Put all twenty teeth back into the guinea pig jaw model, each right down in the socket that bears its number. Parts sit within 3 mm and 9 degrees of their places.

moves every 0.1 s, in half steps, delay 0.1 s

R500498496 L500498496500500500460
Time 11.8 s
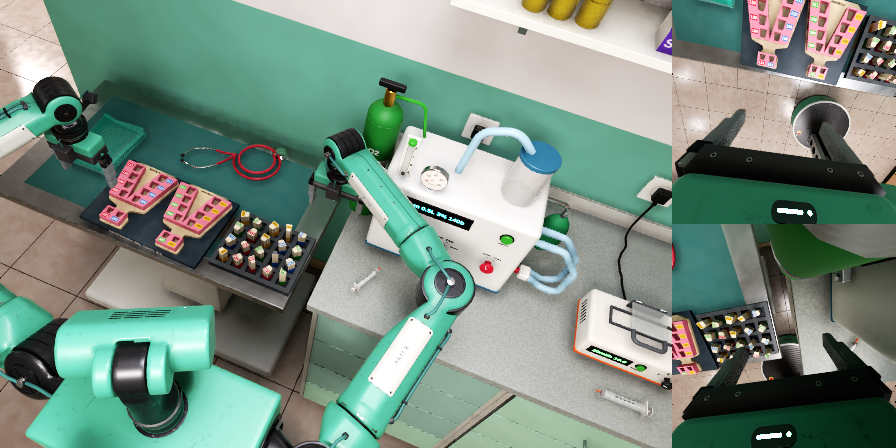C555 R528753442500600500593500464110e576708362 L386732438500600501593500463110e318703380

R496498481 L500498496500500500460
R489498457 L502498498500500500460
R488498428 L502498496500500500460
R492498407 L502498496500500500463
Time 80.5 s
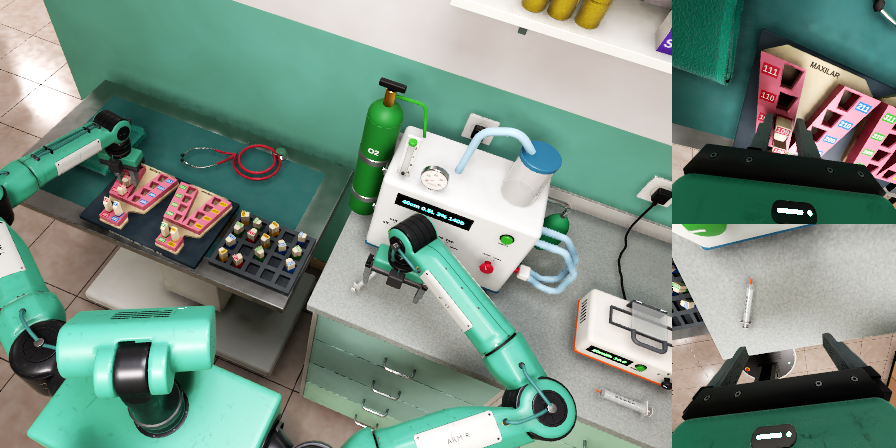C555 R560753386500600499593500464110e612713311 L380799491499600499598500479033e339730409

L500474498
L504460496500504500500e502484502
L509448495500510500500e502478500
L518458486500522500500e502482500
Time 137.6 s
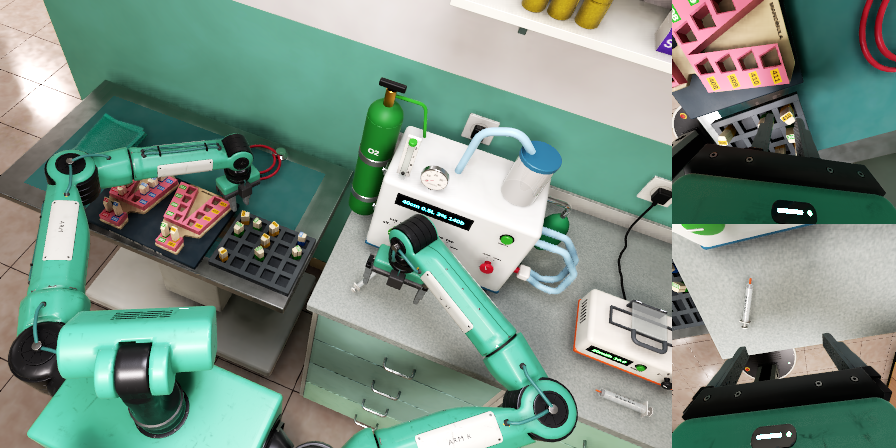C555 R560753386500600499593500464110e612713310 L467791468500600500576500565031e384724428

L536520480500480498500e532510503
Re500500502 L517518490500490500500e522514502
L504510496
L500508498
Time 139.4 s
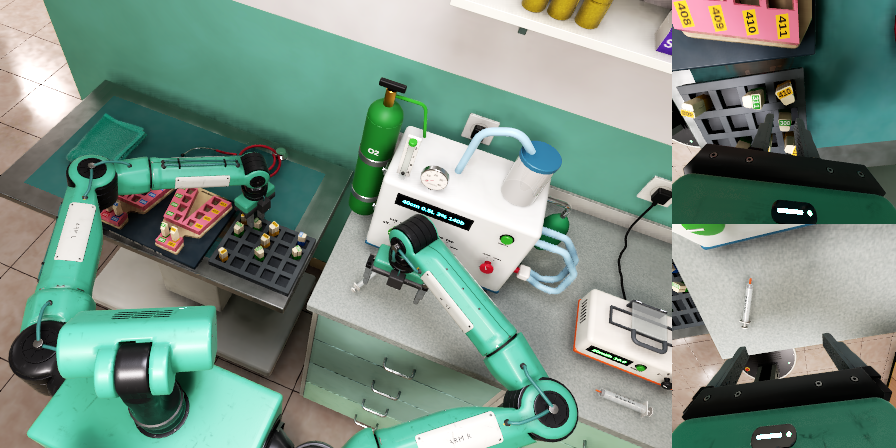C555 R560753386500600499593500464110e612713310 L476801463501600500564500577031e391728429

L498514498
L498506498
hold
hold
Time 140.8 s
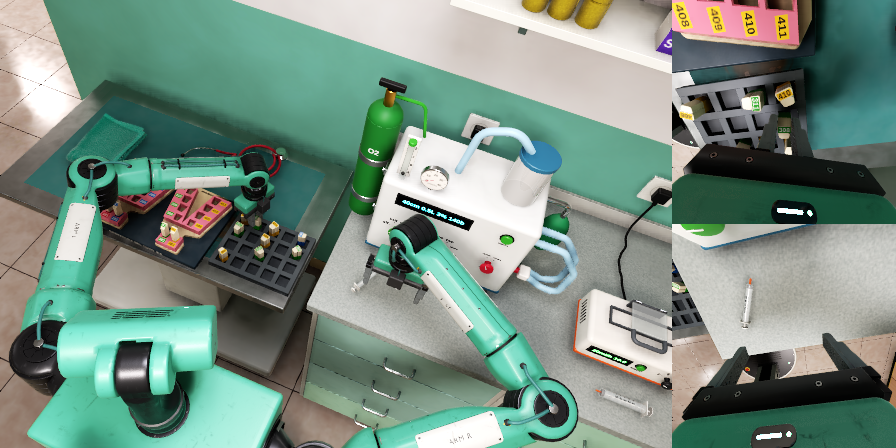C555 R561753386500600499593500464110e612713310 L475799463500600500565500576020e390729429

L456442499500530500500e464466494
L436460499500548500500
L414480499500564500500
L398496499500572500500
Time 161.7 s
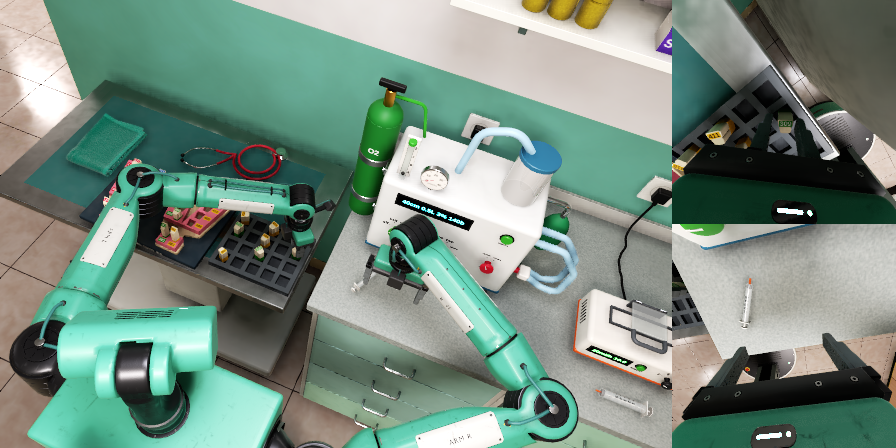C555 R561753386500600499593500464110e612713310 L507803442501600500536500407033e416732428

L498506500
hold
hold
hold
L498498498500500500485
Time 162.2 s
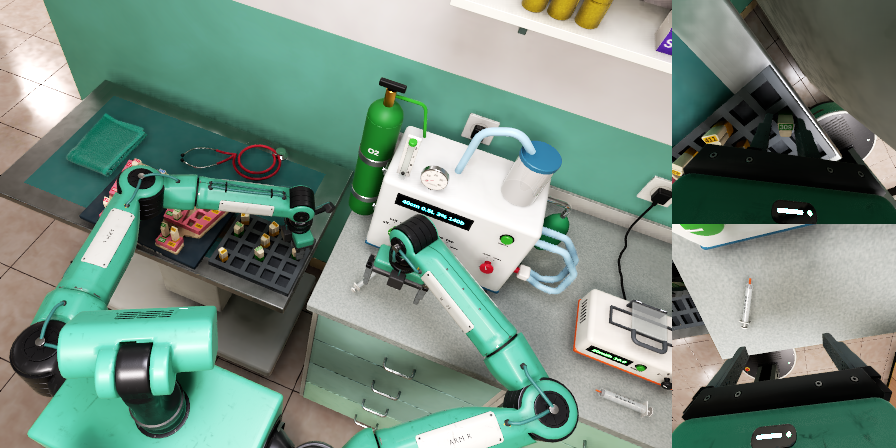C555 R561753386500600499593500464110e612713310 L507804442501600500536500407033e416733428

hold
hold
hold
L498494500
L498486500500500500496
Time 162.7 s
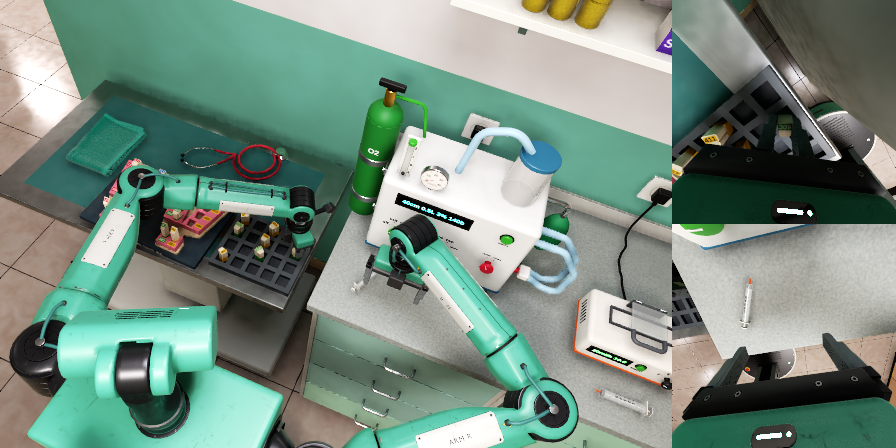C555 R561753386500600499593500464110e612713310 L507804442500600500536500407022e416733428

L494466499500498500500
L488444503e490470503
L473436507500496500500e475466503
L454442515500490500500e459468504
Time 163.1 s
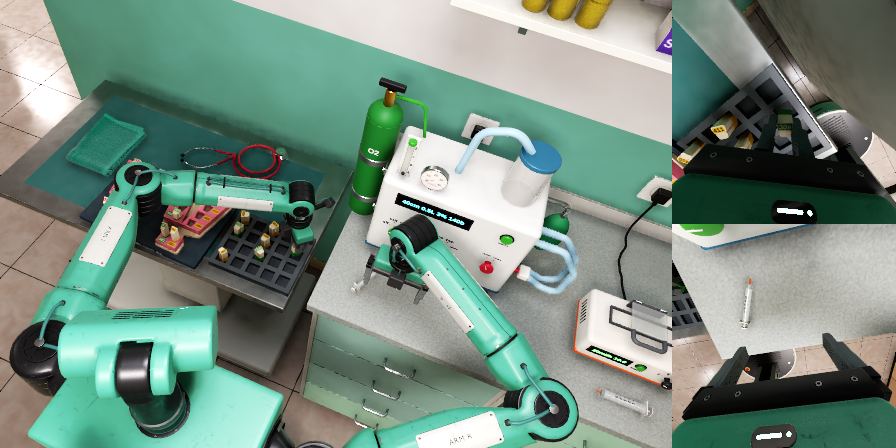C555 R561753386500600499593500464110e612712310 L505795443500600500537500407022e412727429

L429462525500484500500
L408482532500480500500
L391494537500478500500
L385500538500476500500e402498494
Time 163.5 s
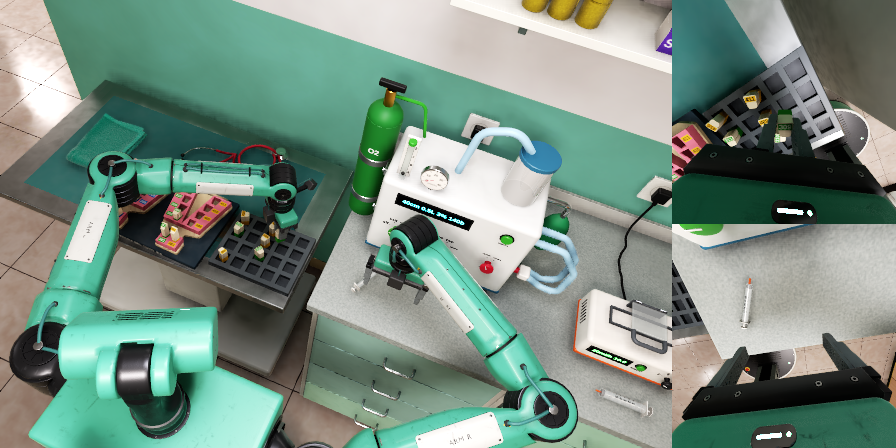C555 R561753386500600499593500464110e612713310 L489789449501600500549500413022e394724429

L383498540500474500500e403494488
L383498540500474502500e411498484
L381500540498474502500e414506481
L381498542500474500500e418502477
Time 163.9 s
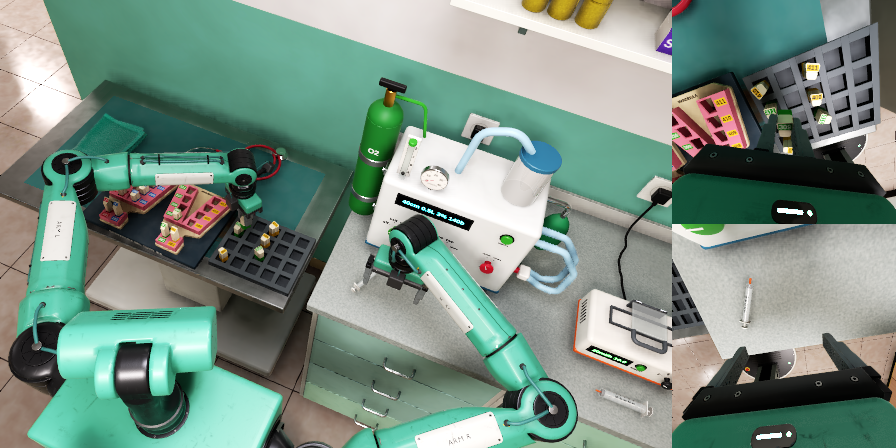C555 R560753386500600499593500464110e612713310 L466789456501600500563500422022e378723427

L381500540500476500500e422502474
L385500540500476500500e425506470
L391498539500476502500e437502471
L402498534500478502500
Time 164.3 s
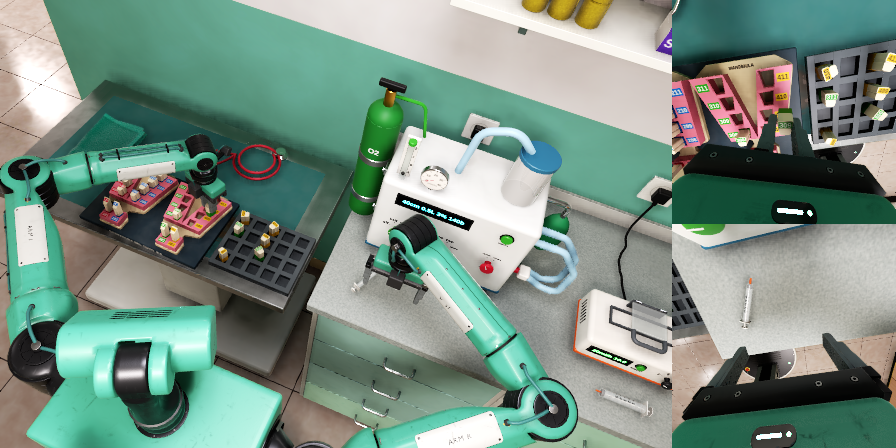C555 R560753386500600499593500464110e612713310 L437789467501600500578499438022e356724419

L425502524500484500500
L450508517500490500500
L471512509502494502500
L488512503
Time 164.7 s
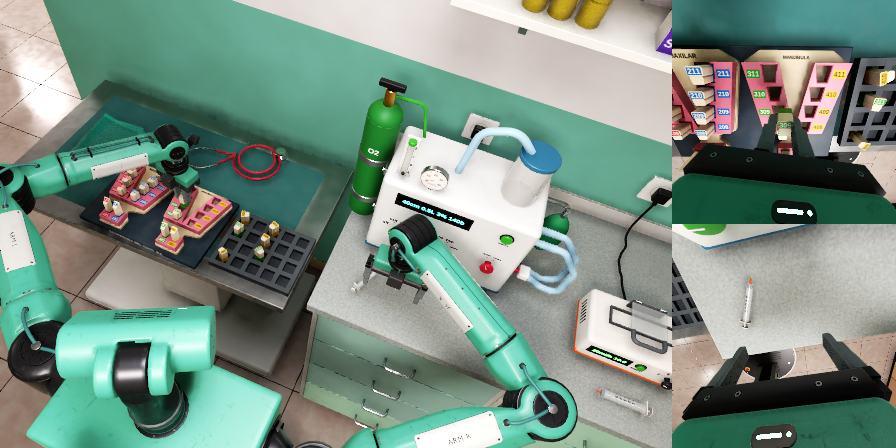C555 R560753386500600499593500464110e612713310 L423790472501600500584499446022e349725415

L496510500500498500500
L500506498
L500502498
L500500498
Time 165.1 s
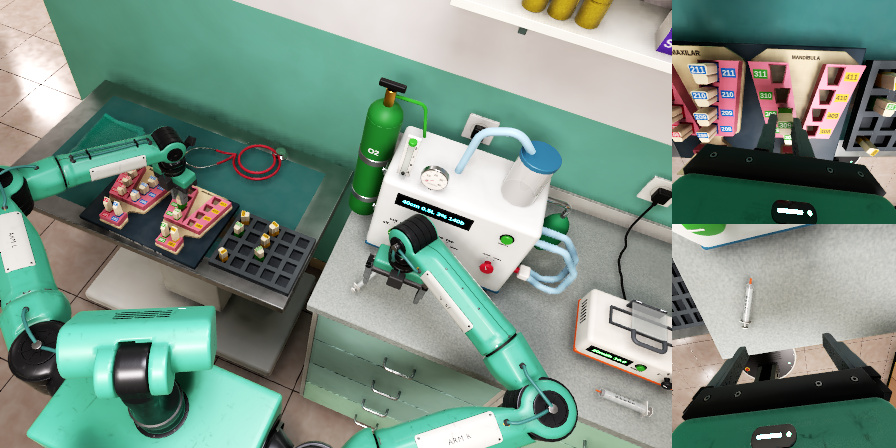C555 R560753386500600499593500464110e612713310 L422793472500600500585500448022e349726415

hold
hold
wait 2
L502498496
hold
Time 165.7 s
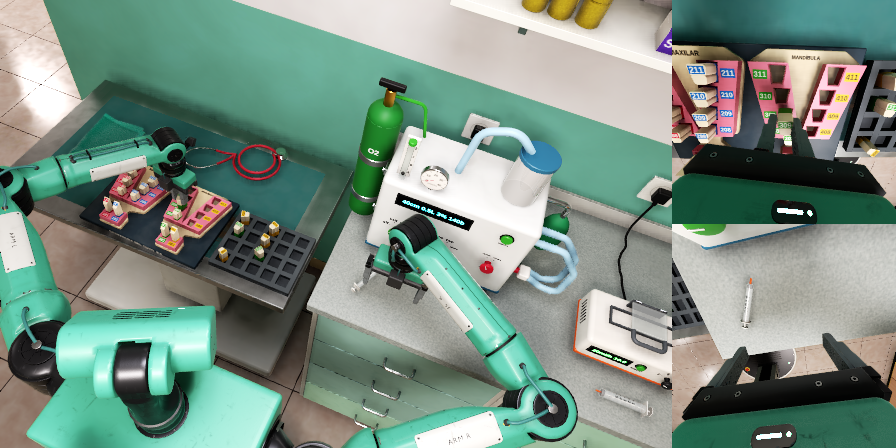C555 R560753386500600499593500464110e612713310 L422793472500600500585500448022e349726415

L502496498
hold
L500498498
hold
L498500496500502500500
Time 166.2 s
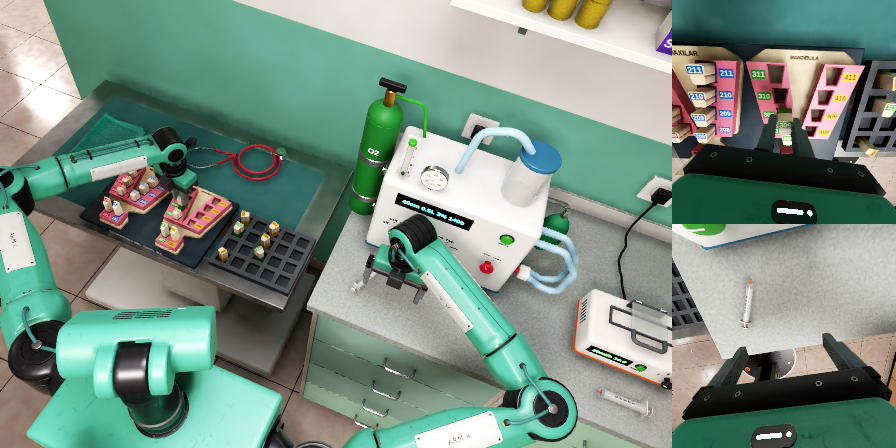C555 R560753386500600499593500464110e612713310 L422793472500600500585500448022e349726415

L496504496498504500500
L496508496
L498508498
L500508498
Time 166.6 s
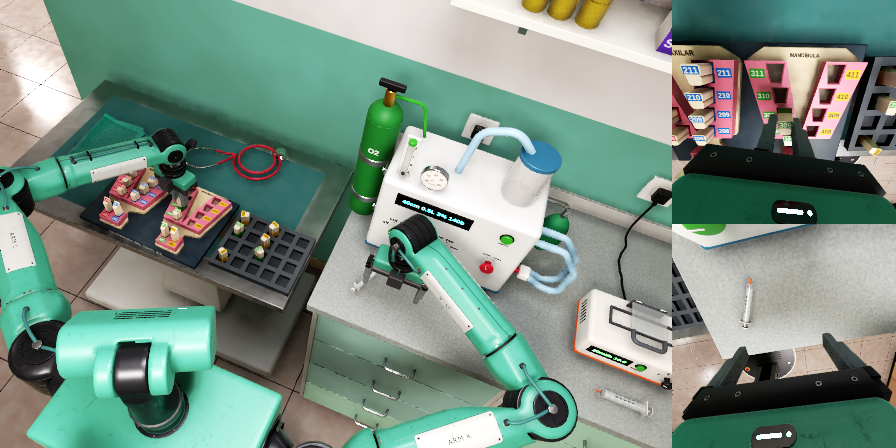C555 R560753386500600499593500464110e612713310 L422794472500600499584499446022e349727415

L500510498
L500514498
L502514498500500498500
L502514498
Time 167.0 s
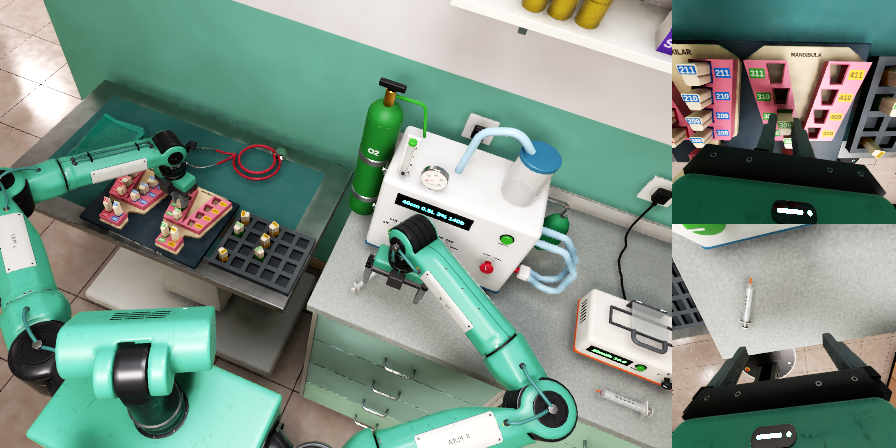C555 R560753386500600499593500464110e612713310 L422796472500600499584499446022e349727415

L500512498
L502512498
L502512498
L502512498
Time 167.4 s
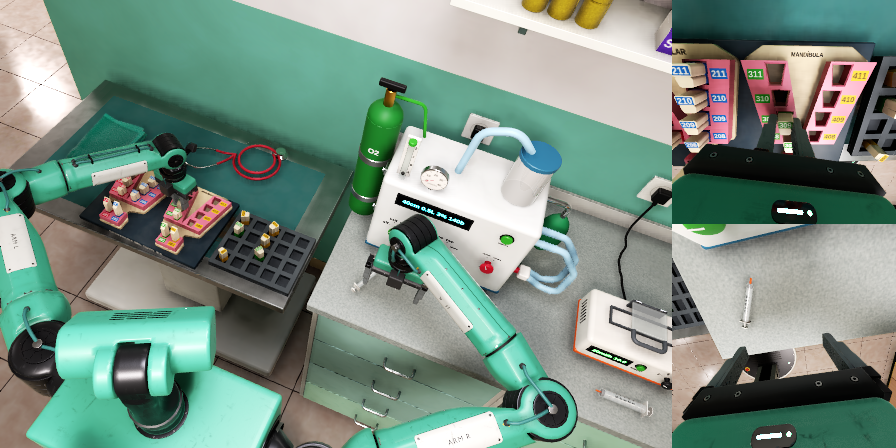C555 R560753386500600499593500464110e612713310 L422798472501600499584499446022e349729415

hold
hold
L500510498498500500512
L500508498
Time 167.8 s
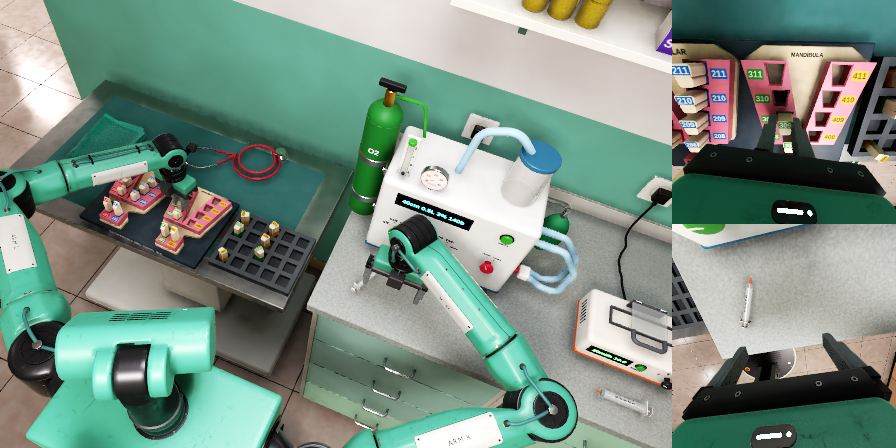C555 R560753386500600499593500464110e612713311 L422798472501600499584499446022e349729415

L500504498e502498502
L500492498e502494500
L500484496e502492500
L500478496
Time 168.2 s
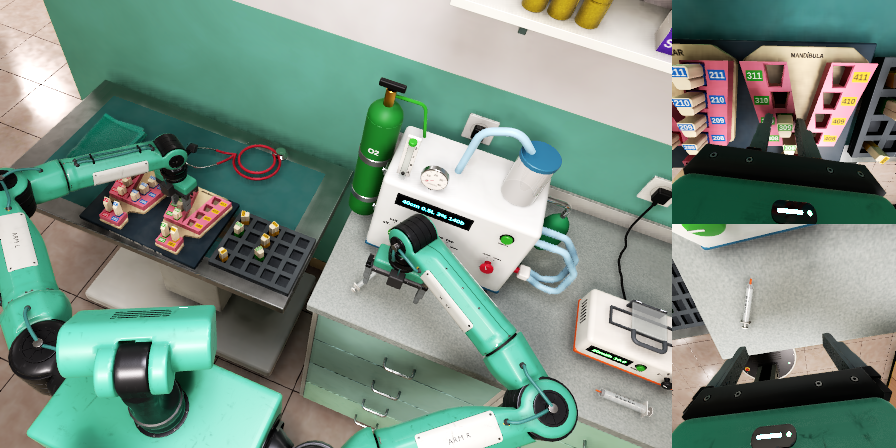C555 R560753386500600499593500464110e612713310 L422799472501600498584499446034e350728416

L500468498
L502464498
L515474492502494500500
L530488481502484500500
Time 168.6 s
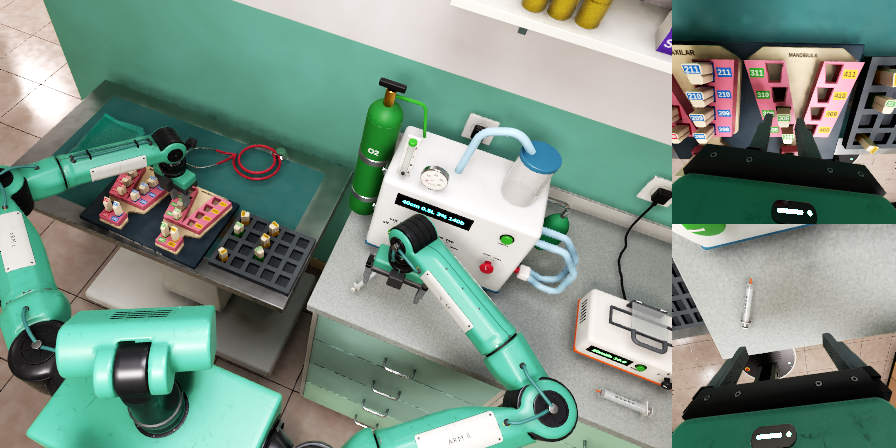C555 R560753386500600499593500464110e612713310 L423792471501600499585499448034e349726415

L554494468500472500500
L577498454500462500500e542494523
L595498444500454500500e555492528
L605496437500448500500e561494529
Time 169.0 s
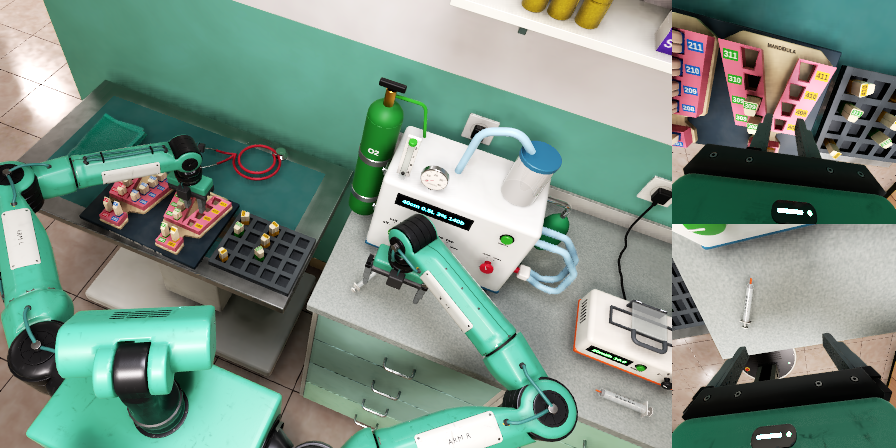C555 R560753386500600499593500464110e612713310 L436792464501600499595499468034e354725418

L610498431500446500500
L610500431500444502500
L608500435500444502500
L601502438500448500500e586498523
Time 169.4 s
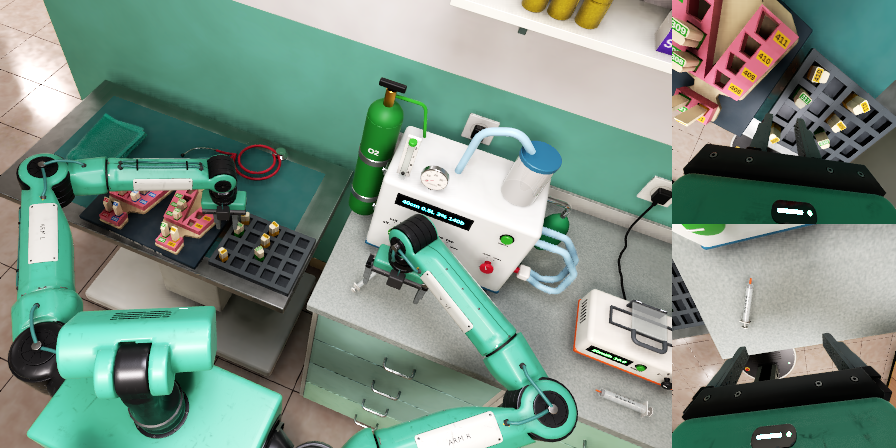C555 R560753386500600499593500464110e612713310 L460792449500600500600500509034e369724424

L584508447500458500500e573496516
Re500502504 L563516460500468500500e561506511
L539520476500478500500
L519516488500488498500
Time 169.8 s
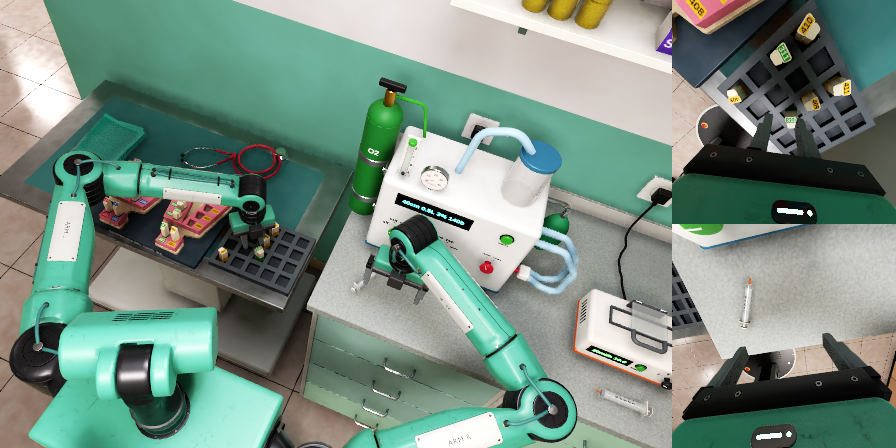C555 R561753386500600499593500464110e612714311 L477794439499600500593501537034e385724428

L505514492
L498506498
L498504498
hold
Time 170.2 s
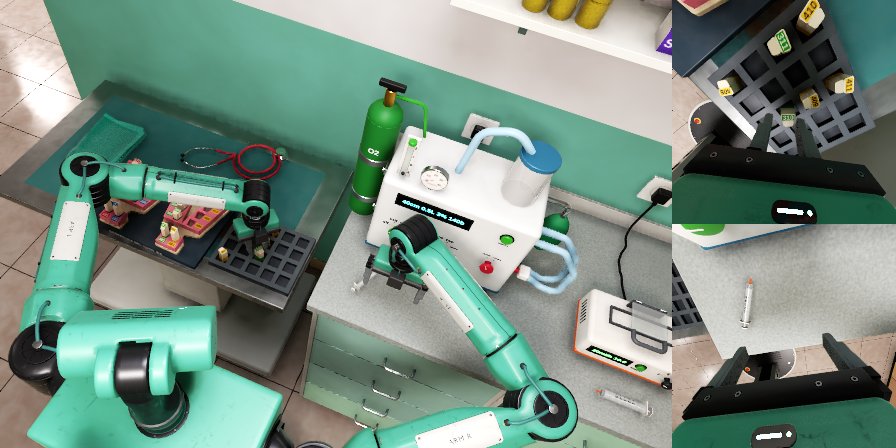C555 R561753386500600499593500464110e612713310 L479797438500600500591500541034e388726429

hold
L498498500
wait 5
L496498500
hold
hold
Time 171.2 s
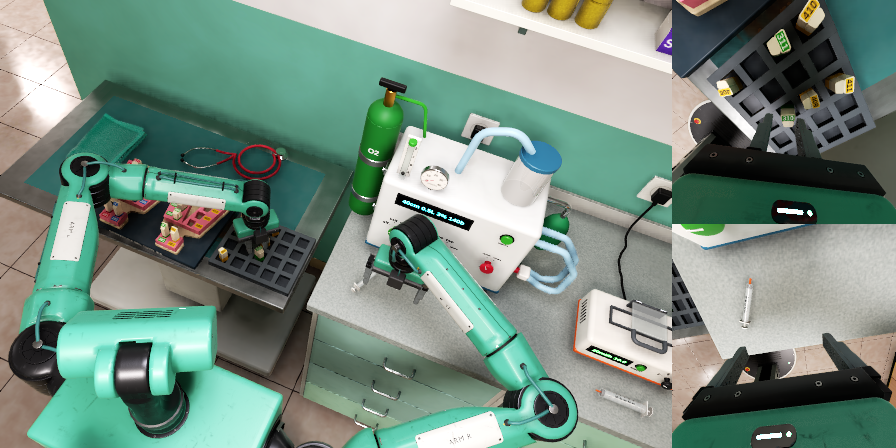C555 R561753386500600499593500464110e612713310 L479797438500600500591500540034e388726429

hold
L502504502502494500500
L506508505502488500500
L504508502500490500500
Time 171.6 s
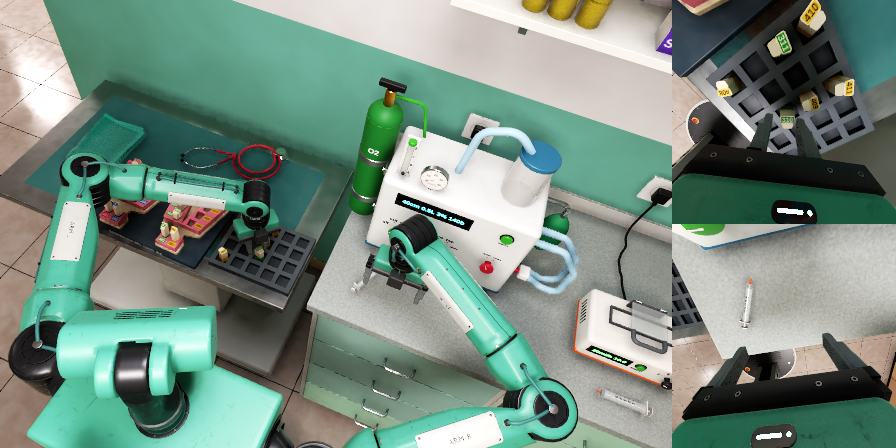C555 R560753386500600499593500464110e612713310 L479798439500600500590500543034e388726429

L502510502
L500516500
L498522498
L498518498
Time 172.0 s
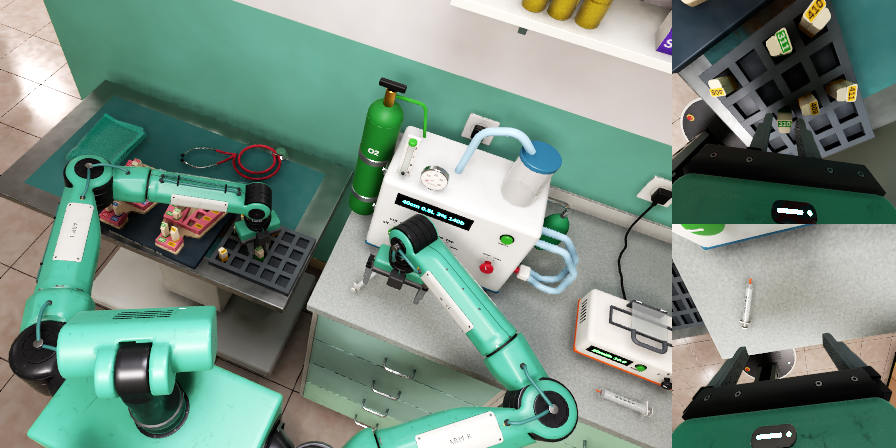C555 R561753386500600499593500464110e612713310 L480801439500600500589500546034e389728429

L498512500
hold
hold
hold
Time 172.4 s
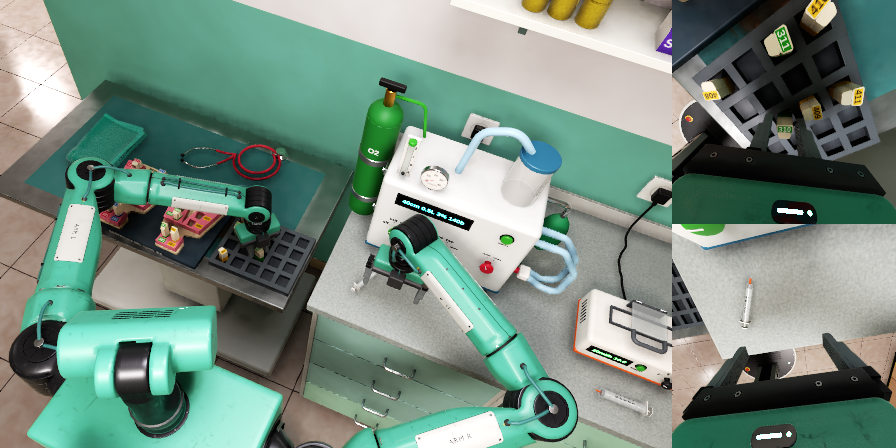C555 R561753386500600499593500464110e612713310 L480804440500600500589500546034e389730429

L498498498500500500485
hold
hold
hold
L498494498500500500495
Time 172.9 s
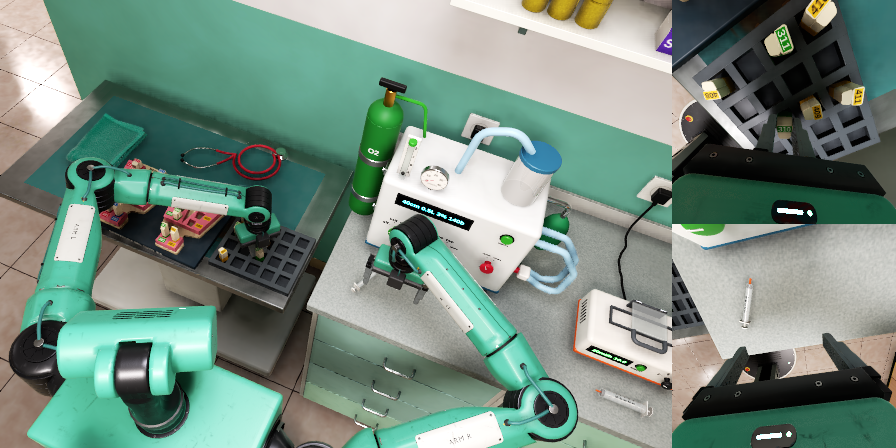C555 R561753386500600499593500464110e612713310 L480804440500600500589500546023e389730429

L498484498
L496464502502502500500
L489438507502504500500e490470499
L474424517500512500500e474460495
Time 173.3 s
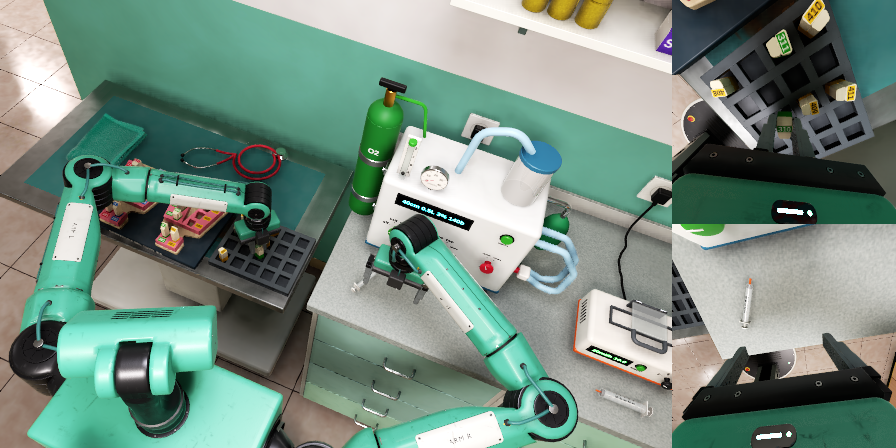C555 R561753386500600499593500464110e612712310 L479796440500600501589500545022e388726429

L454428531498524500500
L433450547498534500500
L413470563500544500500
L400490572500552500500e431502483
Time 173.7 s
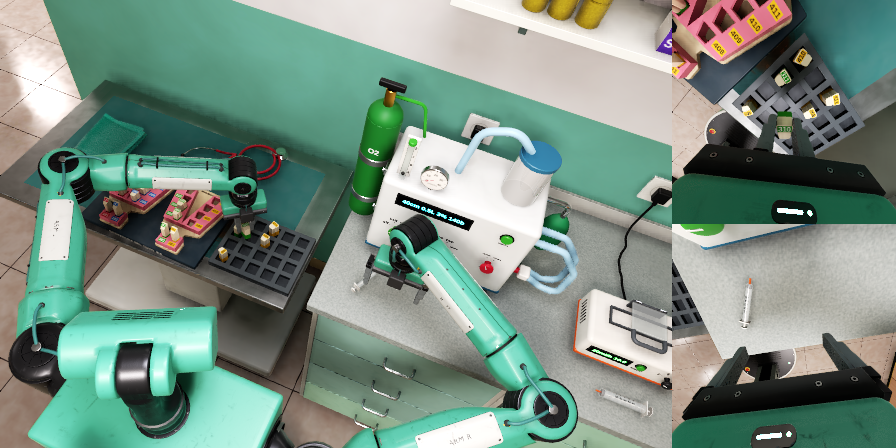C555 R561753386500600499593500464110e612713310 L468785448500600500597500526022e380721427

L393498575500556500500e436504481
L395500575500556500500e440506479
L395500575500556500500e450504481
L402500570502554500500
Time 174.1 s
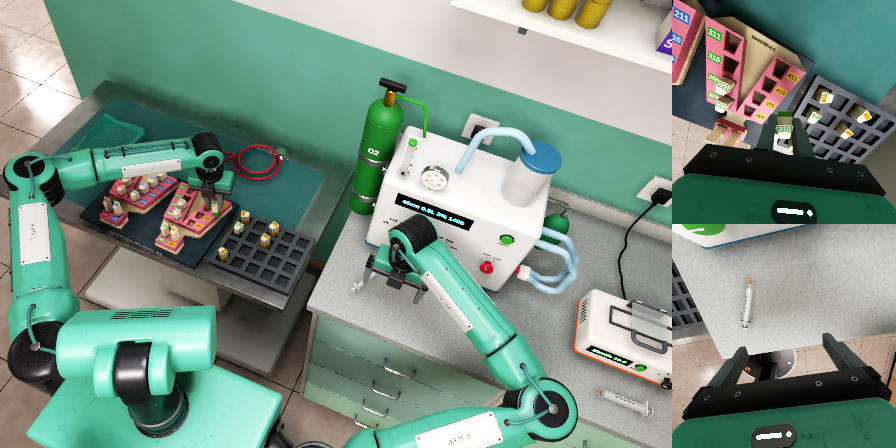C555 R560753386500600499593500464110e612713310 L442785467500600499598499479022e361722421

L409504565502550500500
L424510554502540500500
L446520536500528500500
L470524521500518502500
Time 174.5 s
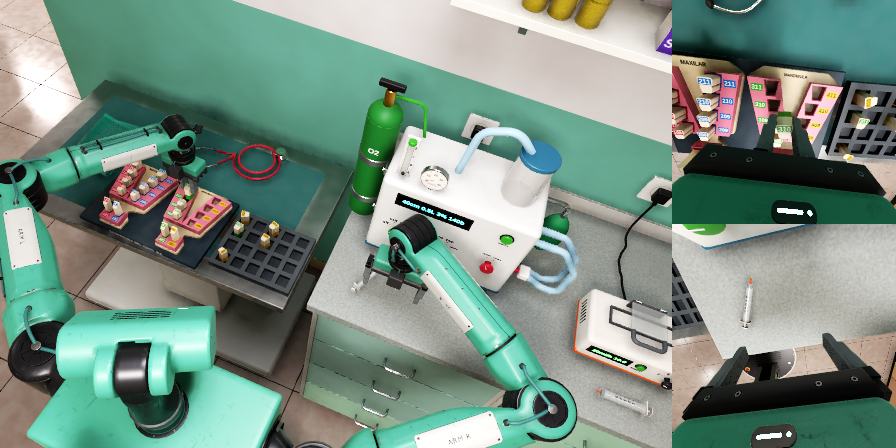C555 R560753386500600499593500464110e612713310 L427787478501600500588499453022e356724419

L487522509502510502500
L496516502
L498510498
L500504498
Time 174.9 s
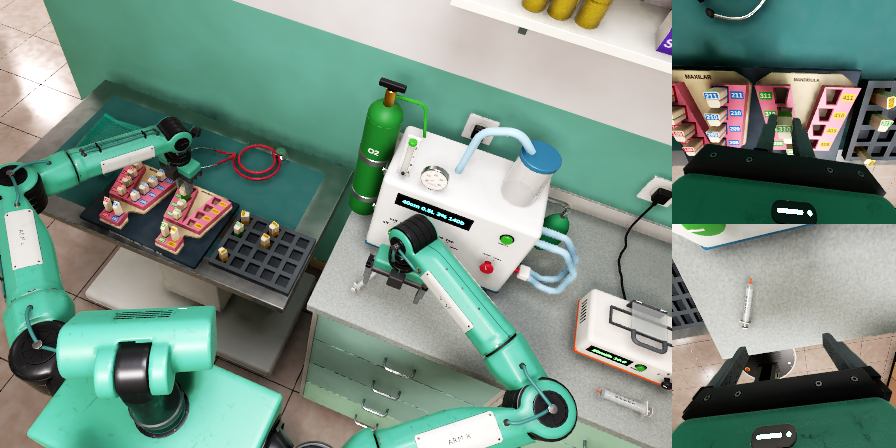C555 R560753386500600499593500464110e612713310 L424792481500600500585500447022e355727418

L500502498
hold
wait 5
L500496498
hold
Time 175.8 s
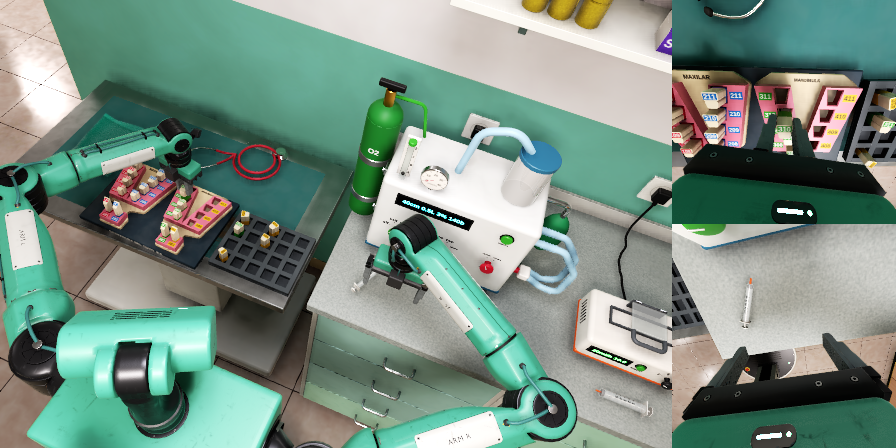C555 R560753386500600499593500464110e612713310 L424793481500600500585500447022e355727418

hold
hold
L502500498500500498500
L502504498498502498500
L500508500498504498500e510500505
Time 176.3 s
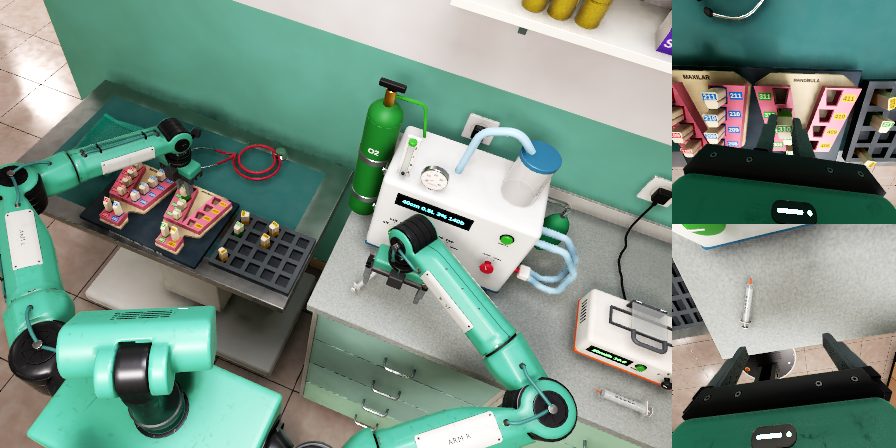C555 R560753386500600499593500464110e612713310 L424793481500600500585500447022e355727418

L500510500
L500508498
L500510496
L500510496
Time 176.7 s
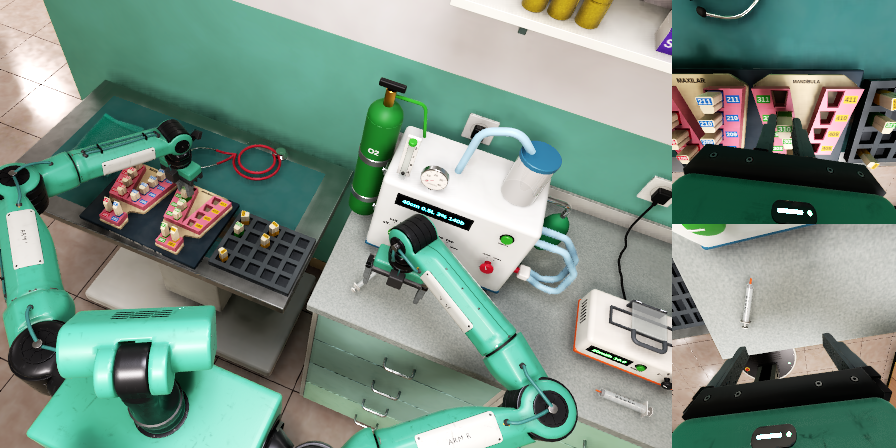C555 R560753386500600499593500464110e612713310 L424795481501600500584499446022e355727419

L500514498
L502514498
L502514498
L502514498
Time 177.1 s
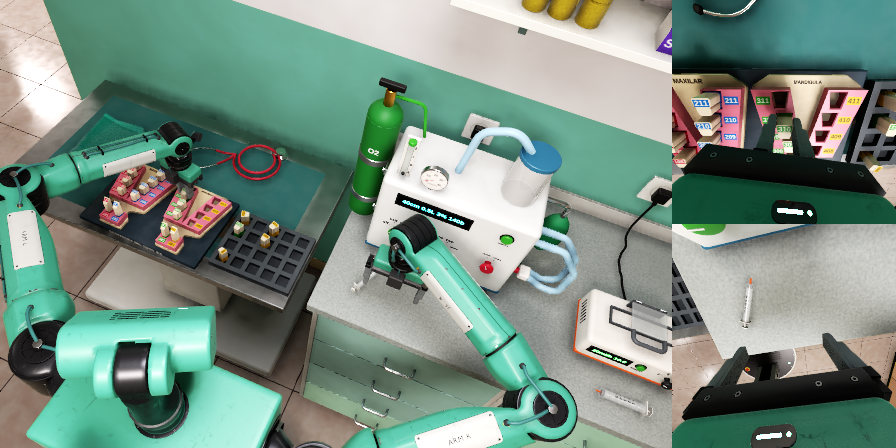C555 R560753386500600499593500464110e612713310 L424797481501600499584499445022e356728419

L502514496
L502512496
hold
hold
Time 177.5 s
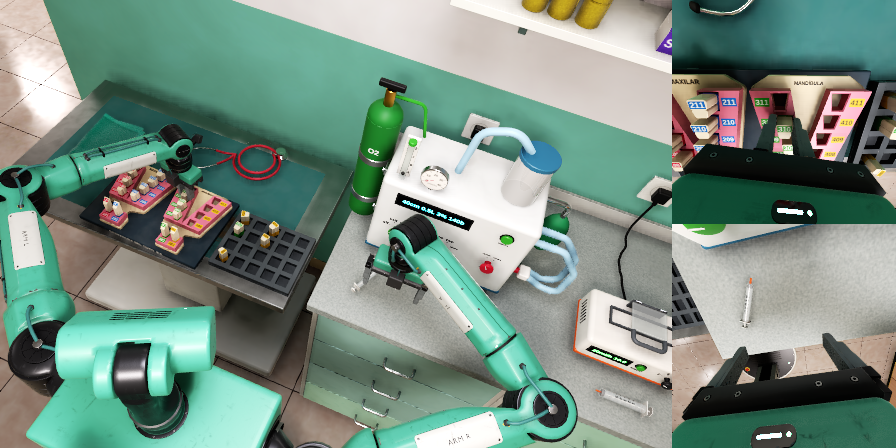C555 R560753386500600499593500464110e612713310 L424798481501600500584499446022e356729419

L500508498498500498511
L500506498
L500500498
L500490496
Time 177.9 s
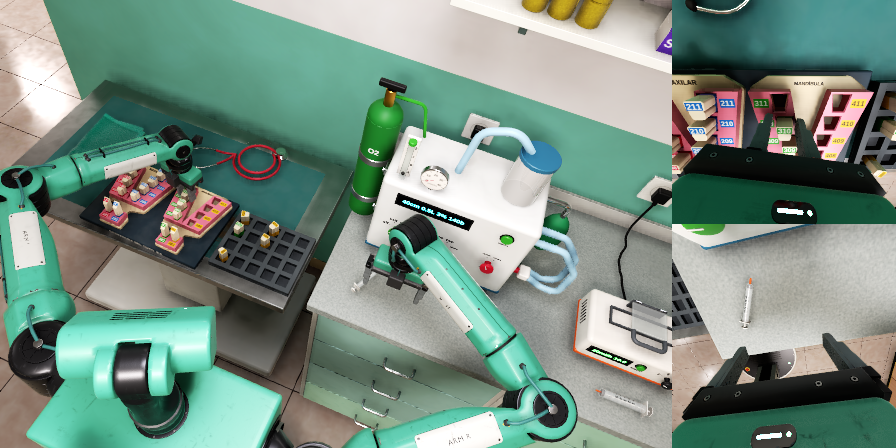C555 R560753386500600499593500464110e612713310 L424800481501600499584498445033e356729419

L500484496
L500480498
L500470500
L502464498
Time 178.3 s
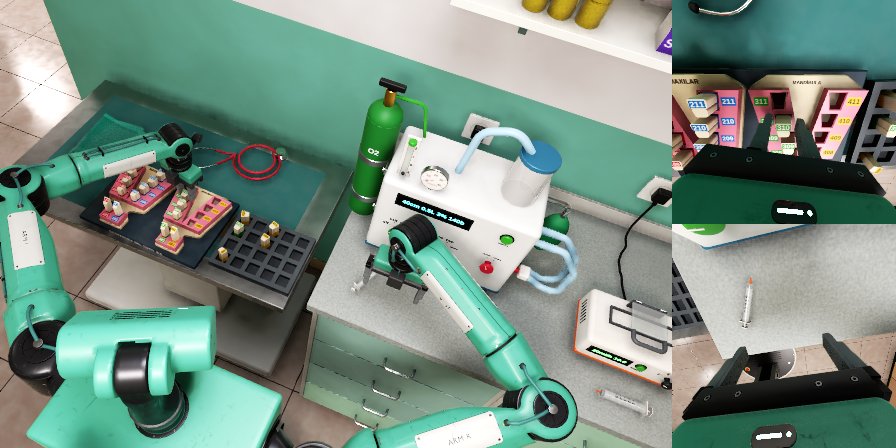C555 R560753386500600499593500464110e612713310 L424797481502600499584498445033e355729419

L511472491
L526484485500502502500
L549494473500504502500e525492511
L570498463502504500500e535494516
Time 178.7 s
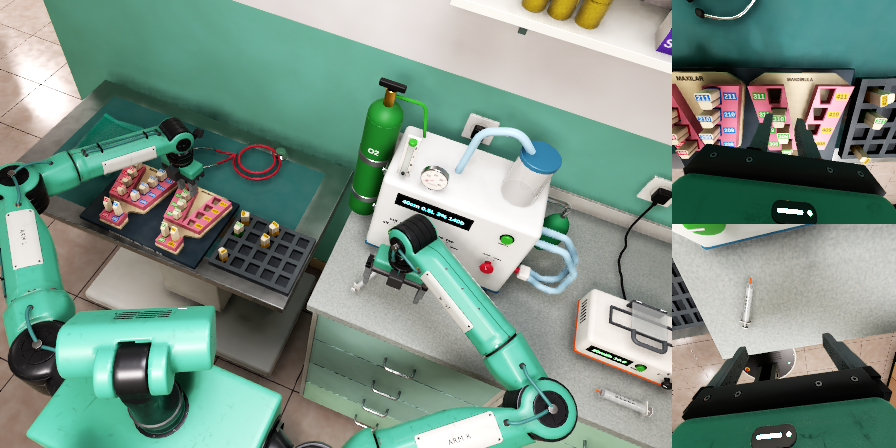C555 R560753386500600499593500464110e612713310 L428791479501600499583499445033e358726420

L589498453502506500500e548498521
L602498447500508500500e562498525
L602500445500508500500e564498523
L594504450500506500500
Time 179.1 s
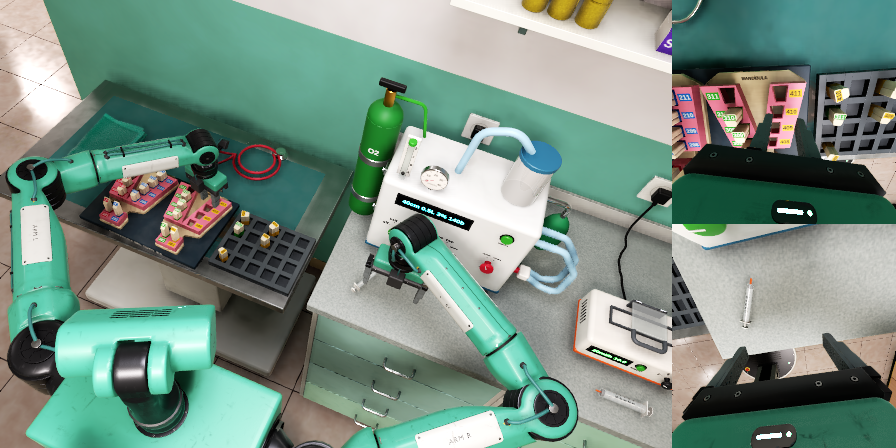C555 R560753386500600499593500464110e612713310 L446791470501600500581499441033e366725423

L577508460500504500500
L556518468500504500500
L532520481
L515516490
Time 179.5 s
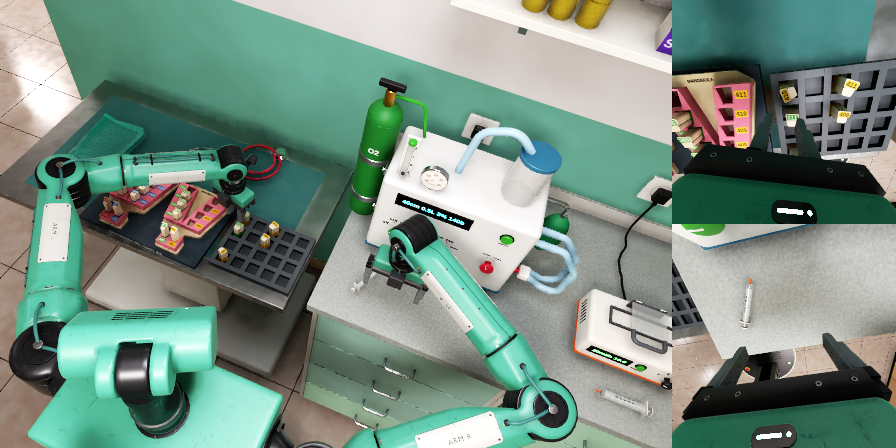C555 R561753386500600499593500464110e612713310 L463794461500600500579500438033e377727427

L504510496
L500506498
hold
hold
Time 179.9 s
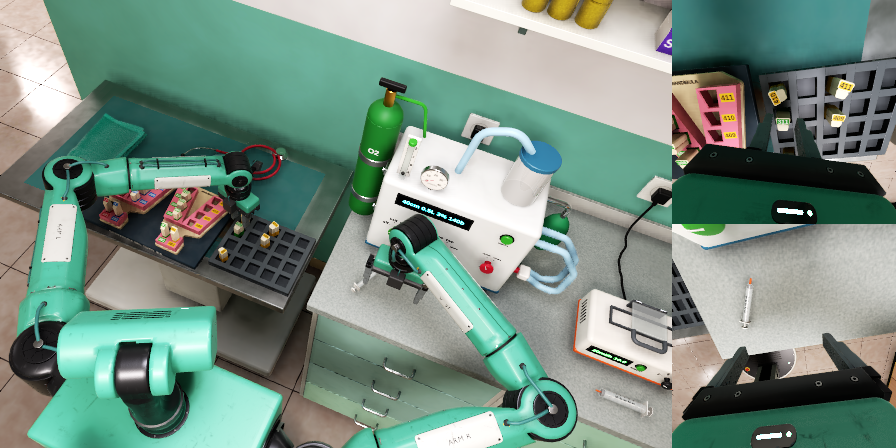C555 R560753386500600499593500464110e612713310 L465797460500600500578500438033e379728427

hold
L493502493
L489508489500498500500
L491510491
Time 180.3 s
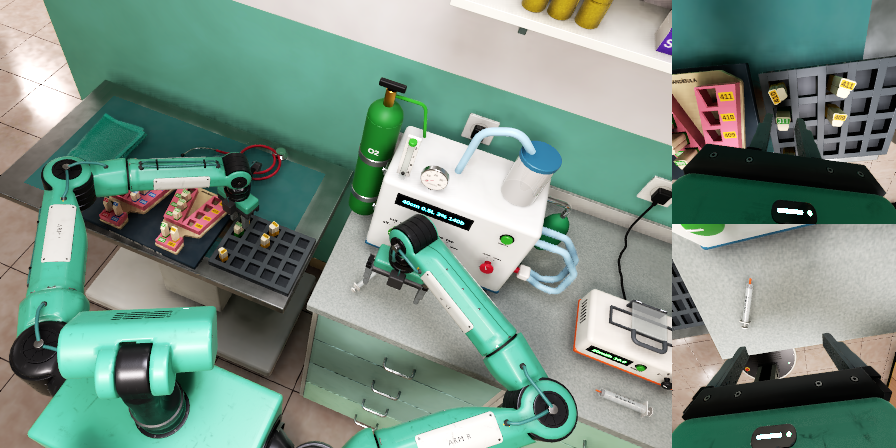C555 R561753386500600499593500464110e612713310 L465798459500600500579500438033e378729427

L494510495
L498516498
L498522498e512504503
L498518498e512504503
